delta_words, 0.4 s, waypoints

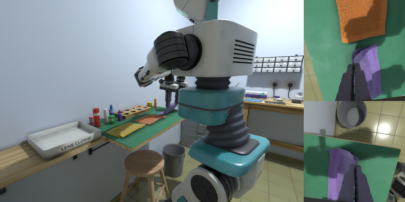R 201 255 1144, -13 99 1, 79 12 -60, 3. L 117 255 1034, -2 99 16, -79 -11 60, 4. Base. Camera 336, 0 21 98, 100 1 0

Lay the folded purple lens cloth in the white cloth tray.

R left 38 up 74 away 2 tipaway 1 cw 2 tipleft 3 open 1 L left 43 up 74 away 6 tipaway 2 cw 3 tipleft 2 open 1 B500500500
